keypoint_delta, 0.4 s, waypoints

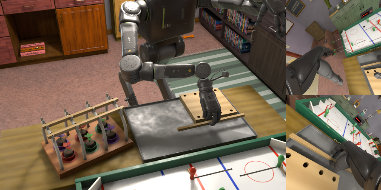R 277 933 1115, 0 100 0, 27 0 -96, 8, tips 15 34 124, 24 58 125, 6 58 124, -10 42 56, -22 42 51. L 474 553 1205, 0 100 1, -50 -1 87, 96, tips 15 12 123, 21 -106 124, 4 -106 125, -13 -107 122, -28 -104 102. Base. Camera 979, -1 58 82, 100 2 0

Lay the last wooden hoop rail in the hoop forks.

R454424483503499491499499508t501510497i499494498m500495498r500500500l500500500 L500500500 B500500500
